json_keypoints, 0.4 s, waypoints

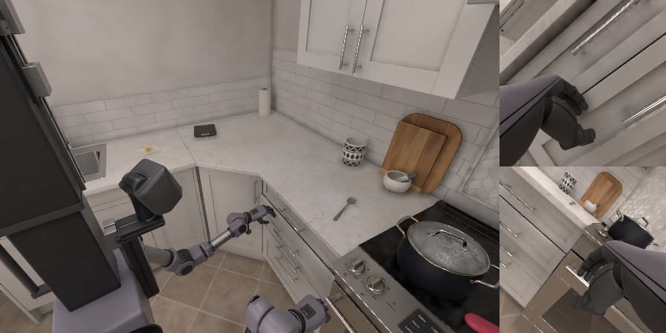R 498 -270 241, 29 3 -96, 95 10 29, 35, tips 15 22 124, 23 72 125, 5 72 125, -13 72 122, -33 72 109. L 755 273 78, 68 -6 -73, -72 7 -69, 34, tips 15 -22 124, 23 -72 125, 5 -70 125, -13 -72 121, -34 -73 109. Base. Camera 149 -504 1052, 44 72 -53, 84 -54 -3
{"right": {"points": [463.1, -273.4, 356.2, 471.4, -272.3, 233.4, 523.8, -267.1, 249.3], "thumb": [14.6, 21.9, 124.0], "index": [22.7, 71.8, 125.3], "middle": [5.0, 72.1, 125.3], "ring": [-13.0, 72.0, 121.7], "little": [-33.4, 72.5, 109.1]}, "left": {"points": [672.8, 280.8, 164.9, 735.3, 274.9, 59.2, 774.2, 271.1, 96.0], "thumb": [15.2, -22.0, 124.1], "index": [22.7, -71.7, 125.1], "middle": [5.0, -69.6, 124.9], "ring": [-13.0, -72.1, 121.4], "little": [-33.5, -73.1, 109.3]}, "base": [0.0, 0.0, 0.000]}

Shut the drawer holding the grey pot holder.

{"right": {"points": [464.3, -273.5, 356.7, 472.6, -272.3, 233.9, 525.0, -267.1, 249.8], "thumb": [14.7, 22.3, 124.0], "index": [22.5, 71.9, 125.2], "middle": [5.0, 71.8, 124.7], "ring": [-12.8, 71.6, 121.6], "little": [-33.0, 72.1, 109.1]}, "left": {"points": [686.4, 279.6, 164.8, 747.6, 273.7, 58.0, 788.1, 269.7, 96.0], "thumb": [15.1, -21.4, 124.2], "index": [22.7, -71.5, 125.2], "middle": [5.0, -72.8, 125.6], "ring": [-13.5, -72.0, 121.4], "little": [-33.3, -73.0, 109.3]}, "base": [0.1, -0.1, 0.000]}
